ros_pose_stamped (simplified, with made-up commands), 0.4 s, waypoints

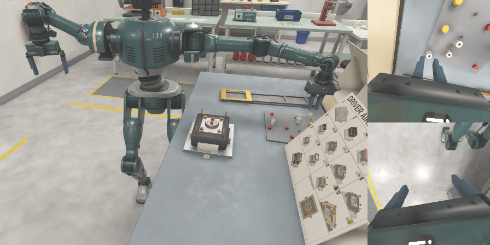R 250 -379 235, 0 0 -100, -18 98 0, 110. L 206 782 69, 1 -1 -100, -5 -100 1, 22. Base. Camera 1163 213 604, -83 -3 -56, -4 100 1
right_pose: {position: {x: 0.2498, y: -0.3791, z: 0.2349}, orientation: {x: 0.091, y: -0.996, z: 0.000, w: 0.002}}
right_gripper: {position: 0.1100}
left_pose: {position: {x: 0.2060, y: 0.7818, z: 0.0689}, orientation: {x: 1.000, y: -0.024, z: 0.005, w: 0.006}}
left_gripper: {position: 0.0215}
base: {forward: 0.0000, left: 0.0000, turn_left: 0.000}

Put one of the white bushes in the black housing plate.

right_pose: {position: {x: 0.2498, y: -0.3792, z: 0.2349}, orientation: {x: 0.087, y: -0.996, z: 0.001, w: 0.002}}
left_pose: {position: {x: 0.2065, y: 0.7829, z: 0.0662}, orientation: {x: 1.000, y: -0.025, z: 0.004, w: 0.004}}
base: {forward: 0.0002, left: -0.0001, turn_left: 0.000}
